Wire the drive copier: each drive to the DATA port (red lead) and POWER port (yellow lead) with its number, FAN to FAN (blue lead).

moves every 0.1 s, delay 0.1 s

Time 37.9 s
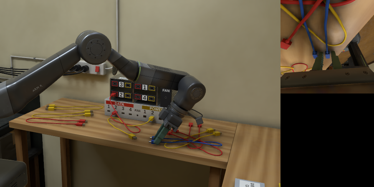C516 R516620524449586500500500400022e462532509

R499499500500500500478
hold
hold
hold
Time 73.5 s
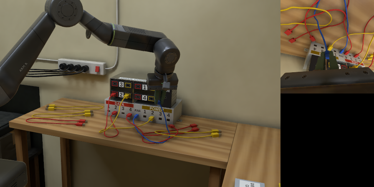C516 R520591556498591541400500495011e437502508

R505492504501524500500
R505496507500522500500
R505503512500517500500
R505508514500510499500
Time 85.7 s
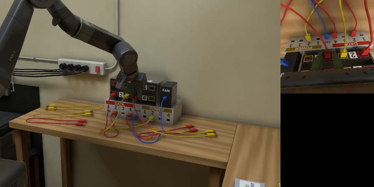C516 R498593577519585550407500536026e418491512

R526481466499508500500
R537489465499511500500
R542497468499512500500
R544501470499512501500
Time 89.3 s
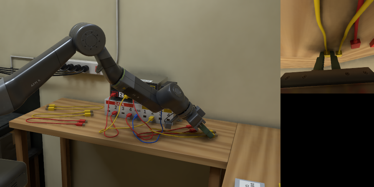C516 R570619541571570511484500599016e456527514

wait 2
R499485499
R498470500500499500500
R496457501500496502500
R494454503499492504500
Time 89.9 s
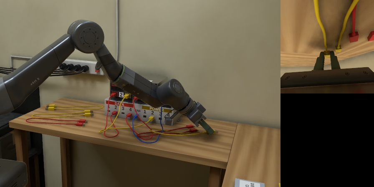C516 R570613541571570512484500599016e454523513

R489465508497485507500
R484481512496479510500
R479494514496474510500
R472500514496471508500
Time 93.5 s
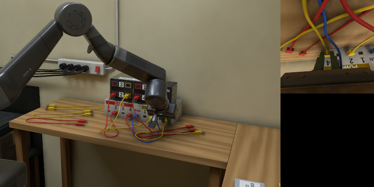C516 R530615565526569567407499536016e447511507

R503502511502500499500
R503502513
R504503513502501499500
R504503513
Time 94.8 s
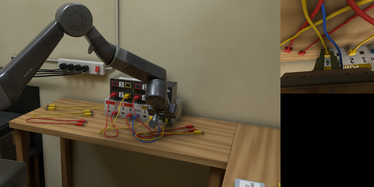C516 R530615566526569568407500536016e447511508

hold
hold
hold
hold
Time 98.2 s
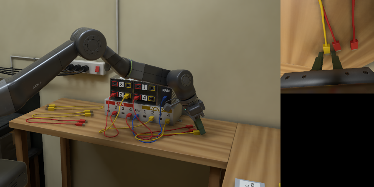C516 R562620548543590506484501599023e456530519

R485499496
R486499497
R491499497
hold
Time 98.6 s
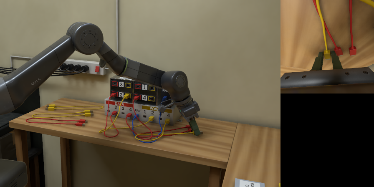C516 R558620547543590506484501599023e453526519

R499499499
R499499499500500500477
hold
hold
hold
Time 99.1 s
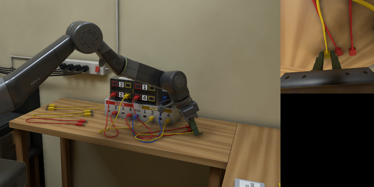C516 R557620547543590506484501599016e453526519

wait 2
R497485499500499500500
R493470498500497501500
R483459494500492504500
R473457491498487507500
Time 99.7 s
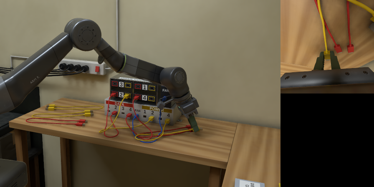C516 R556614547542590507482501598016e451522518

R464458489497482508500
R458463489497480508500
R455467491496477508500
R453470495496475506500
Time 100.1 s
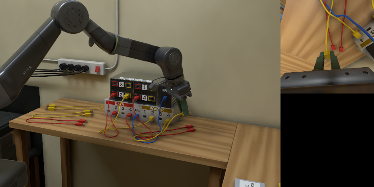C516 R542598543530594513459500591016e442508511

R451476505499472503500
R450483515502471499500
R453493526506471496500
R460500533509472495500
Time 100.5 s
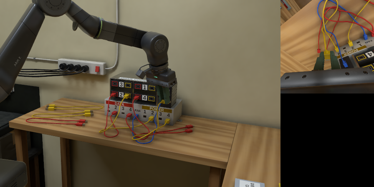C516 R522588546520596521427500568016e429496507

R470508535509477496500
R479513534508483497500
R489515528505490498500
R497514521503495499500
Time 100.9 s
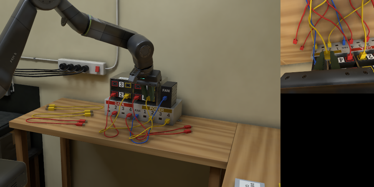C516 R510591561516591538408500540016e424493509

R500509512
hold
R499499499
hold
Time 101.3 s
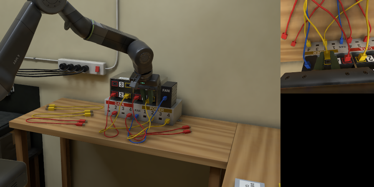C516 R510595567515590541407500536016e426495512

hold
R500499502
R502500505
R502500507
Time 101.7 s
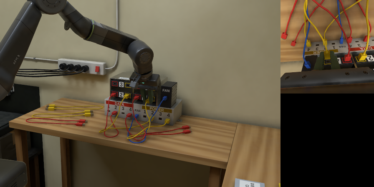C516 R510595568515590541407500536016e427496512

R501499506
R501498505
R501498505
R501499505
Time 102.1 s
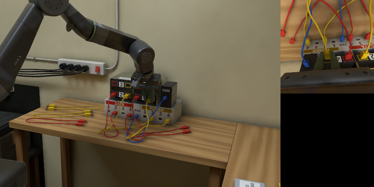C516 R511595571515590541407500536016e427497514

R501499505
hold
hold
hold
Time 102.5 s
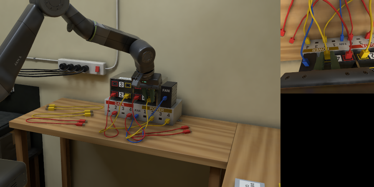C516 R511595571515590541407499536016e428498514

R502500508502500499500
R503501512503500498500
R503501512503500498500
R503502512503501498500
R504502512503501499500
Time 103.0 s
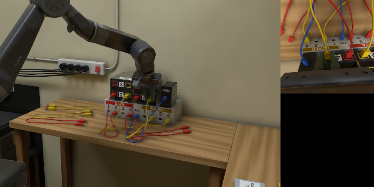C516 R512595573516589542406500535016e428498515

hold
R502501508
hold
R502501507
R501500503500500499500
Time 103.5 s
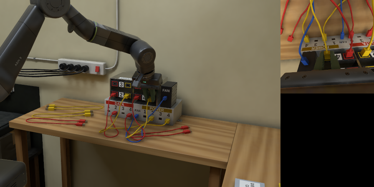C516 R512595573516589543407499536016e428498515

R499499499498500500500
R499499498
R498499498499500500510
hold
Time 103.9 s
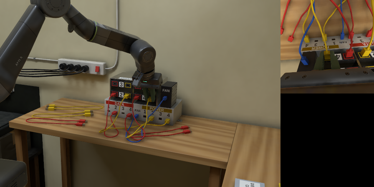C516 R512595573515590541407500536016e428498515

R498499499500500500500
hold
hold
hold
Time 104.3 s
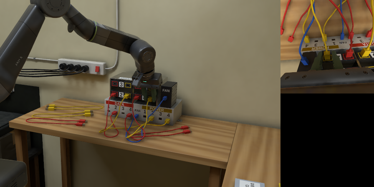C516 R512595573516590541407500536026e428498515

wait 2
R499489492500501500500
R502480484501504500500
R514476476503511499500
R528480473505519498500
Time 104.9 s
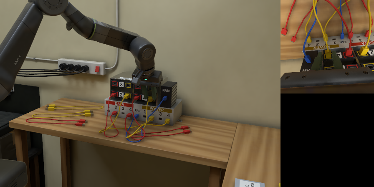C516 R512591570516590541408500538026e426496512

R539489475505525497500
R544497479505527496500
R545505482505527495500
R545512482505527494500
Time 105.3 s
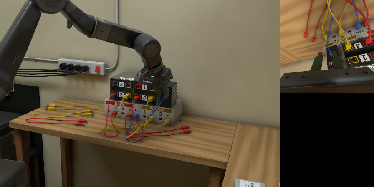C516 R527586559533586539425499566026e428495508

R540522484504523494500
R532532488503518495500
R522539491502512497500
R513541494501506498500
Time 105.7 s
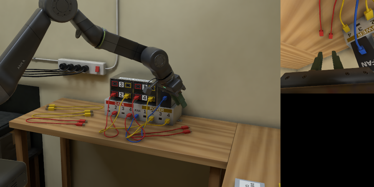C516 R545597551552581528453499588026e439505512

R506536497501503498500
R502527499
R500514499
hold
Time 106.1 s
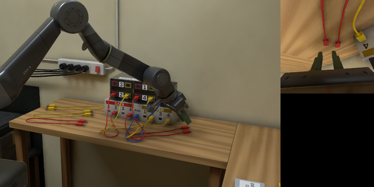C516 R548610550555579527457499590026e443510514

hold
hold
R500507500500500499500
R500515500500501498500
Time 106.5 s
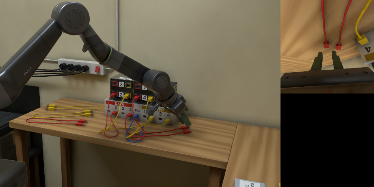C516 R548612550555579527456500590026e444511514

R500519500500501498500
R499515500
R499508499
hold
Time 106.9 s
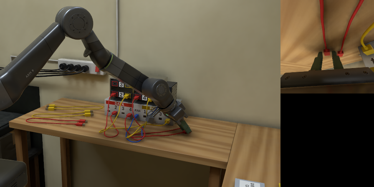C516 R548619550557578526457500590026e446514515

R499500499
R499499499500500500474
hold
hold
R499499500
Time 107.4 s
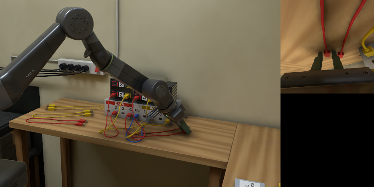C516 R548619550557578526457500590026e446515516

hold
hold
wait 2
R499485499
R499469499
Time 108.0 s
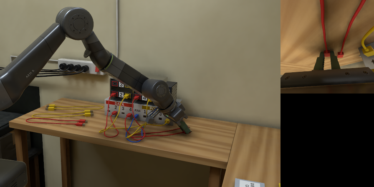C516 R548619550557578526457500590016e446515516

R499453499
R499446499
R497443500500499499500
R491445501500497500500
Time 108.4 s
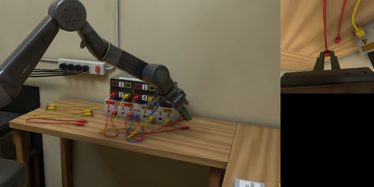C516 R548602550557578526457500590016e440507512

R477454504500493500500
R462466507501489500500
R451483509501486500500
R447497510500484500500
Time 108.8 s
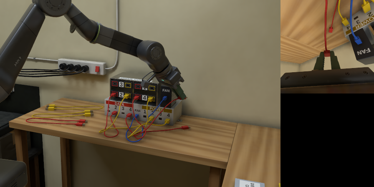C516 R537582553554577534447500585016e425493506

R445506510500483500500
R444508510500483501500
R444507510500483501500
R445507510500483500500
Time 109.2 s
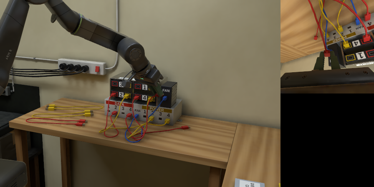C516 R517584558545577544430500571016e417488504

R445508510500483500500
R445508510500483501500
R444508511500484501500
R446509511501485501500
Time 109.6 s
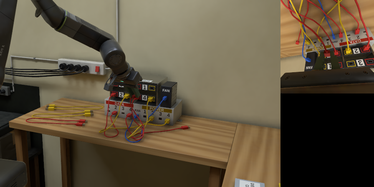C516 R491588564532578555413500549016e406482501

R456517514500489501500
R469526517500492500500
R485533520
R498534519
